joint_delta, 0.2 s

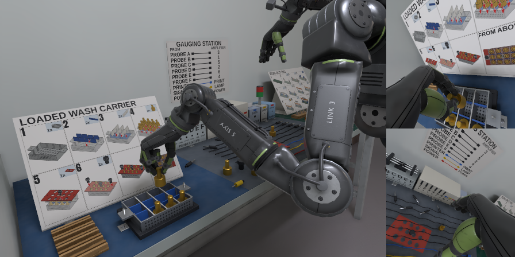R joints 111 11 -86 106 -105 95 -86, 424 51 363, 0 0 -100, 100 0 0, 96, tips 15 -12 123, 21 106 124, 4 106 125, -13 107 122, -28 104 102. L joints -24 24 50 127 19 -85 27, 254 558 111, 4 5 -100, -58 -81 -7, 5, tips 15 -38 123, 23 -56 124, 6 -59 125, -10 -43 56, -22 -42 51. Torso joints 471. Base. Camera -326 694 394, 89 -36 -29, -40 -92 -6

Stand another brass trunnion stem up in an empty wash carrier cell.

L467494574469539527468495t499487495i499505498m500508496r500501500l501501500 B500500500
